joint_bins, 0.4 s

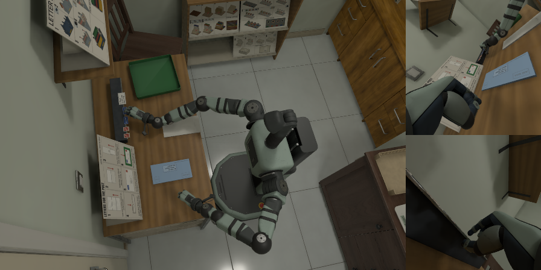R joints 68 33 86 46 -29 48 -94, 762 -412 874, 67 -46 -58, 47 -34 81, 5, tips 13 27 105, 13 51 106, 5 37 62, -8 33 56. L joints 128 56 41 119 11 3 -76, 514 137 924, 24 -24 -94, -65 68 -34, 0, tips 18 -37 68, 14 -40 105, 5 -37 63, -8 -34 55. Torso joints 652. Base. Camera 587 453 2589, -13 -35 -93, -98 19 7

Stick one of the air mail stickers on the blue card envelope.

128 128 128 128 128 128 128 1 128 133 128 129 122 127 128 128 128 128 128 128 128 128 128 128 128 128 128 0 128 128 128 128 128 128 128 128 128 128 128 128 128 128 128 128
